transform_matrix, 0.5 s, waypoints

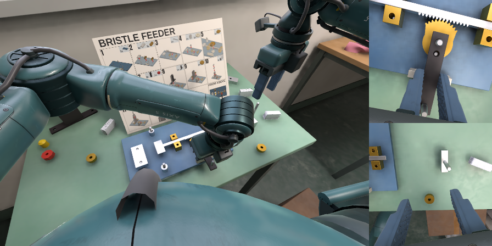R 398 -299 982, 0 -1 -100, 39 -92 0, 52. L 314 -125 849, 24 5 -97, 19 -98 -1, 19. Base. Head -12 50. Camera 105 -16 1254, 63 -13 -77, -21 -98 0
right matrix: 0.919 0.394 -0.003 0.398 0.394 -0.919 -0.006 -0.299 -0.005 0.005 -1.000 0.982; gripper: 0.052
left matrix: 0.953 0.189 0.236 0.314 0.182 -0.982 0.053 -0.125 0.241 -0.008 -0.970 0.849; gripper: 0.019
base: 0.000 0.000 0.000
head: -0.210 0.871

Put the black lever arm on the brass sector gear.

left matrix: 0.952 0.190 0.239 0.314 0.182 -0.982 0.053 -0.125 0.245 -0.007 -0.969 0.848; gripper: 0.034
